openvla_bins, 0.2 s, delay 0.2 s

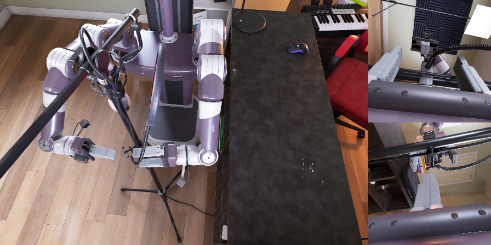R -243 109 759, 98 19 -10, 0 -47 -88, 0. L -146 118 741, -100 7 -2, -1 -47 -88, 94. Camera 1730, -1 -46 -89

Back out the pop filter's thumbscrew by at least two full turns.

128 128 128 128 128 128 0 123 127 129 128 126 124 255
